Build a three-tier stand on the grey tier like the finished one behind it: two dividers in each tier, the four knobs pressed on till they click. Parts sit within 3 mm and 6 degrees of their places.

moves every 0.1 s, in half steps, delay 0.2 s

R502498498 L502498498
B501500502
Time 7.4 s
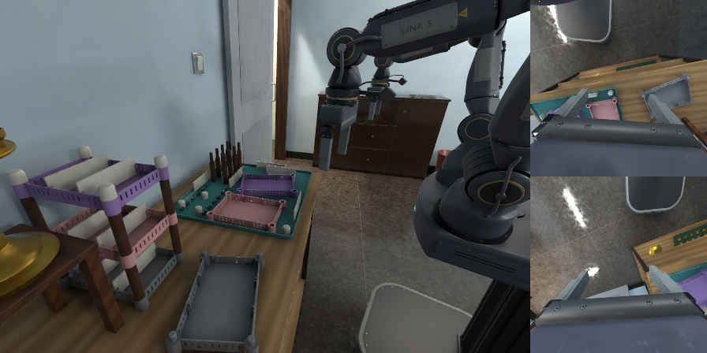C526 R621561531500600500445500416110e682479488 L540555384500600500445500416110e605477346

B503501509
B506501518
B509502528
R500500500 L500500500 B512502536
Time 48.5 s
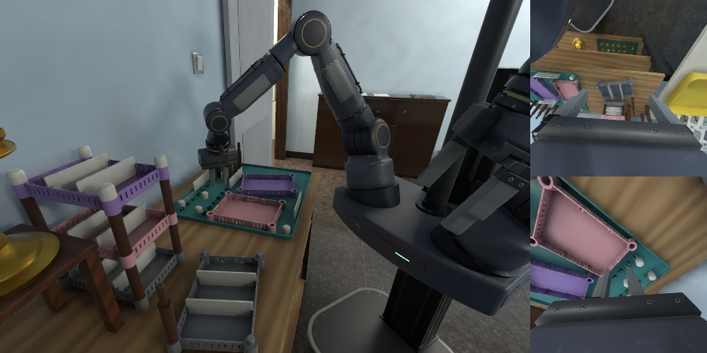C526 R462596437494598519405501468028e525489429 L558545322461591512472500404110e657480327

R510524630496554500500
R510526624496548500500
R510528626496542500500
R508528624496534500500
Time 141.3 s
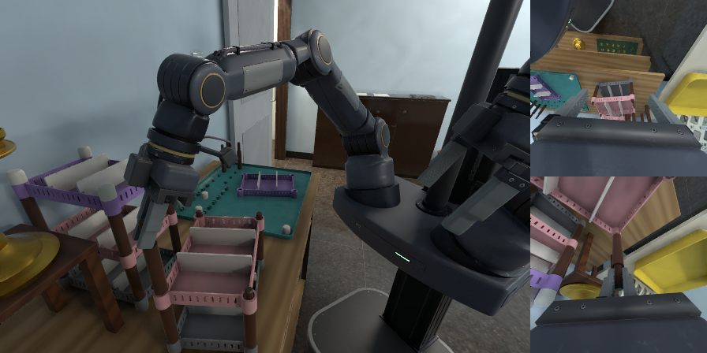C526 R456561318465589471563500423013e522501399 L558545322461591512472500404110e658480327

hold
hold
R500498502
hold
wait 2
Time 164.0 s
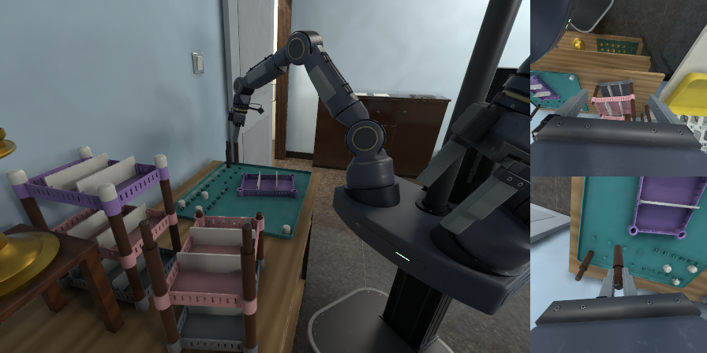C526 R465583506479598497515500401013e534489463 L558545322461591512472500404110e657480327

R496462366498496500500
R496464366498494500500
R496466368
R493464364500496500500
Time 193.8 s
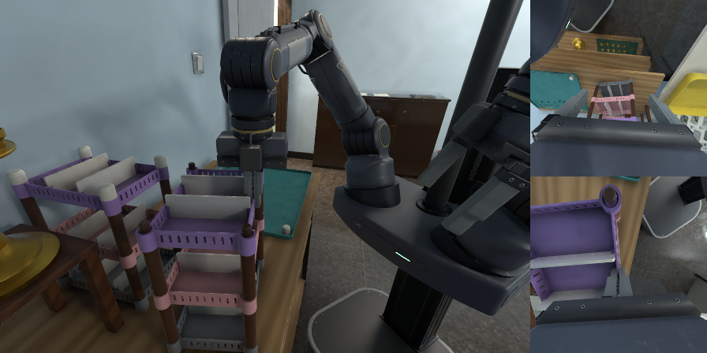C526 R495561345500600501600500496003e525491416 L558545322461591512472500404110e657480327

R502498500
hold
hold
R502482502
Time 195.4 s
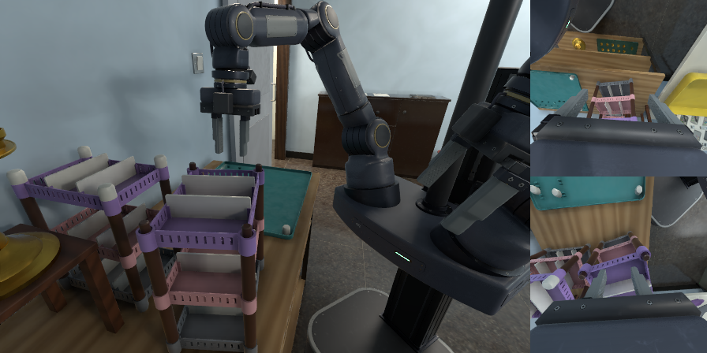C526 R479550379495599488594500466045e536482444 L558545322461591512472500404110e657480327

R453566602486538509500
R453570604486540509500
R453568600488540511500
R453568598489538513500
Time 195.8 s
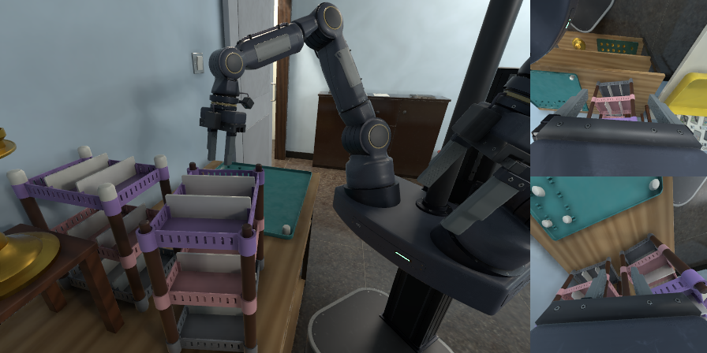C526 R466567405483597480577500436045e539482452 L558545322461591512472500404110e657480327

R453570598489536513500
R453574602491534512500
R455574600493532512500
R455576600495530512500
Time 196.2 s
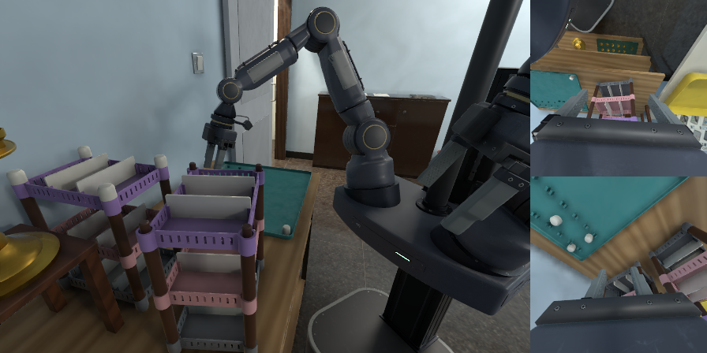C526 R456581424471593478559500419045e536485456 L558545322461591512472500404110e657480327

R455576598496528510500
R455578596496524508500
R458578592496518508500
R468568576498510506500
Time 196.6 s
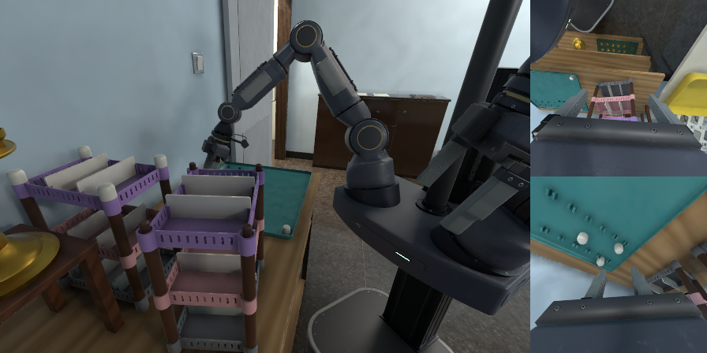C526 R446599446459590482540500408045e526495464 L558545322461591512472500404110e657480327

R477556555500504504500
R486538533500502502500
R495522512
R500510502
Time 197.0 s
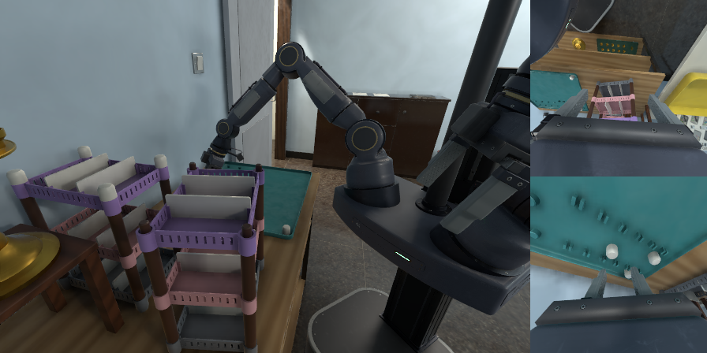C526 R439613461455588484533500406045e520506472 L558545322461591512472500404110e657480327

hold
hold
hold
hold
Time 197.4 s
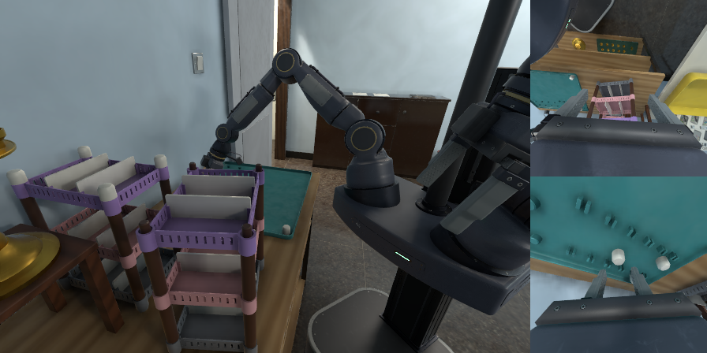C526 R438616462455588484533500406045e519508472 L558545322461591512472500404110e657480327

R502496498
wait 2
R504520498
R506542498
R506544500502500498500
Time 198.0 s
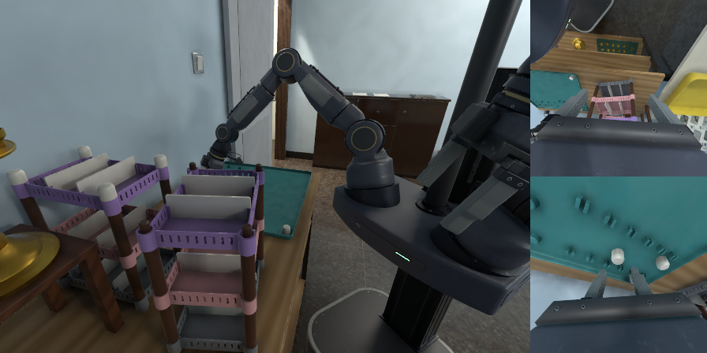C526 R438617462455588484533500406045e518509472 L558545322461591512472500404110e657480327

R504532502502500500460
R502516500500500500460
R504506500500500500460
R502498500500500500460
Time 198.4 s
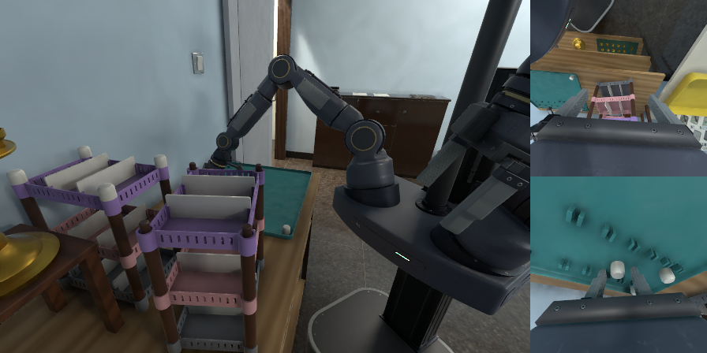C526 R439625462456588485533500406045e515513473 L558545322461591512472500404110e657480327

R502496500500500500473
hold
hold
R502498500
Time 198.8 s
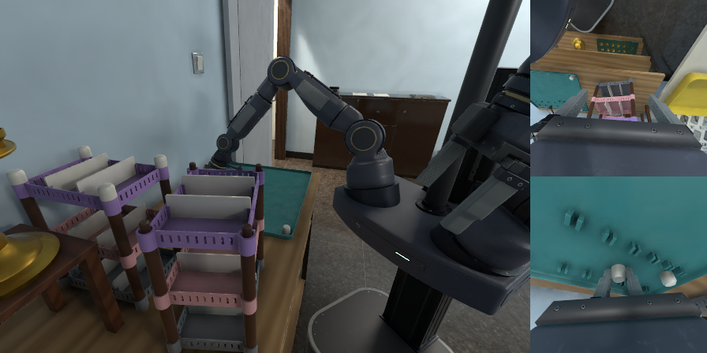C526 R439625462456588485533500406025e515513473 L558545322461591512472500404110e657480327

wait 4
R502474500
R506446498
R518412489
R529390477500498500500
R542380454500494500500
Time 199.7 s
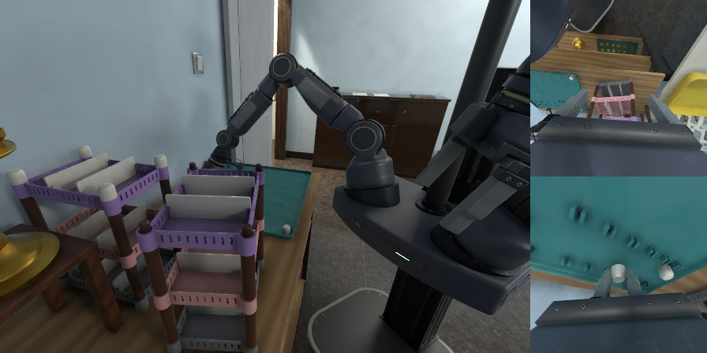C526 R440618461456588485533500406025e520506471 L558545322461591512472500404110e657480327

R549388434500494500500
R548400418500494500500
R546406408500492498500
R543412402500490498500
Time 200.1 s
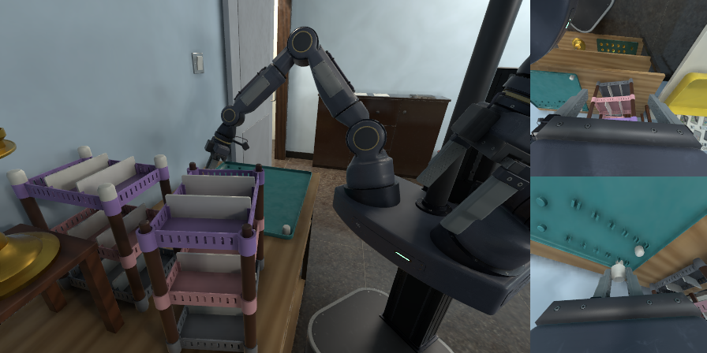C526 R448593450456588483536501407025e535488462 L558545322461591512472500404110e657480327

R539416396500490500500
R535420390500490500500
R531422386500490500500
R527428385498490498500
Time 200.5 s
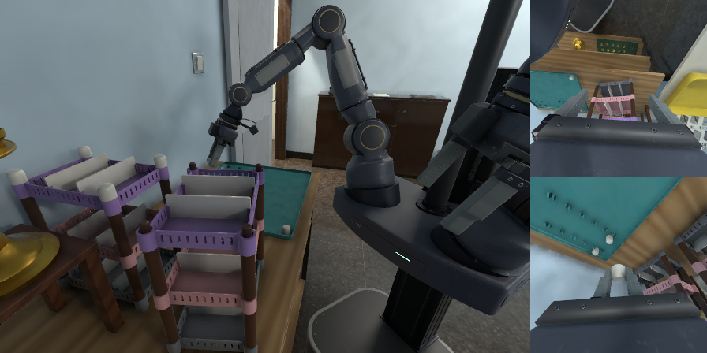C526 R457574428457588481543501410025e547480456 L558545322461591512472500404110e657480327

R522430383498490498500
R516432381500490500500
R514434379500490500500e475504479
R510438375500490500500
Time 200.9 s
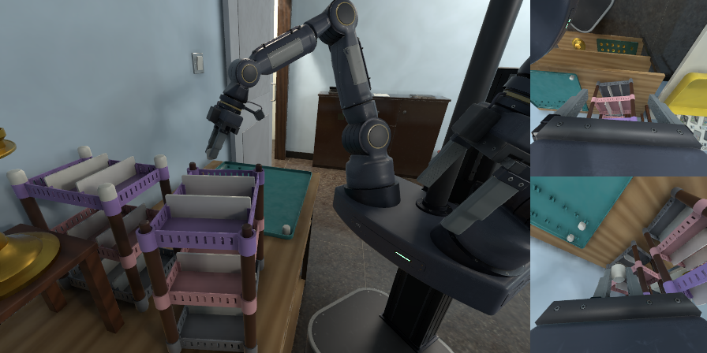C526 R463558402459589477549500413025e549478453 L558545322461591512472500404110e657480327

R506442376500490500500
R502446374498490500500
R500446370498490502500
R494454374500492502500
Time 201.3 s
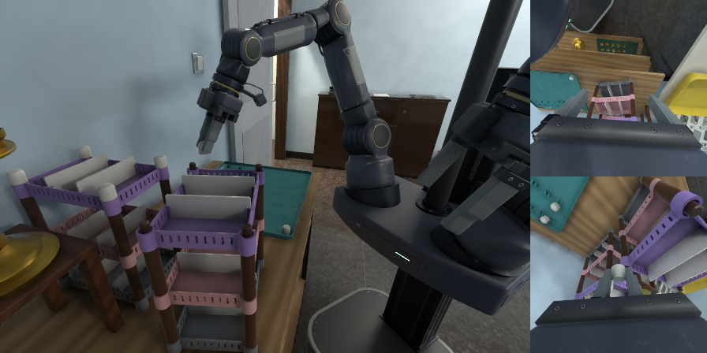C526 R465545375462589475556500417025e539480443 L558545322461591512472500404110e657480327

R492458368500492500500
R486468369498492500500
R480480369498494502500
R474508381498496502500
